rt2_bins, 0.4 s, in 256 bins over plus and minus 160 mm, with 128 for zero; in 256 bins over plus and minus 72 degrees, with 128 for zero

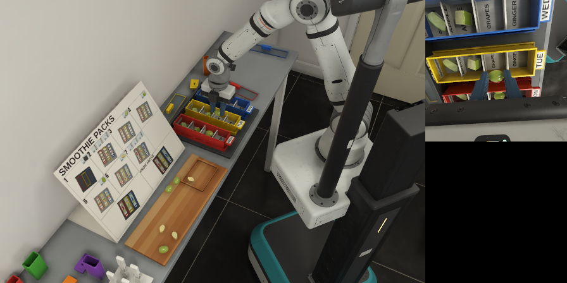R 375 316 935, 0 1 -100, -76 -65 0, 27. Base. Camera -616 748 2003, 61 -25 -75, -38 -92 0

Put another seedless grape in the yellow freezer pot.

0 128 128 109 128 128 128 169 128 128 128
